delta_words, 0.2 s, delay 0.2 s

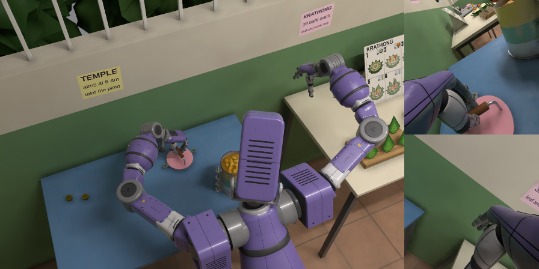R 397 1207 1206, 0 100 0, -40 0 92, 96, tips 15 -12 123, 21 106 124, 4 106 125, -13 107 122. L -134 1433 1040, 0 100 0, -84 0 -54, 10, tips 15 -34 124, 22 -59 125, 8 -59 125, -10 -41 57. Base. Camera 1502, -2 79 62, 100 2 0

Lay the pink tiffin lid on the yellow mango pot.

R right 0t500500500i500500500r500500500 L right 31 up 69 near 17 cw 2 close 10t503472488i498514495m498514493r500498498 B500500500
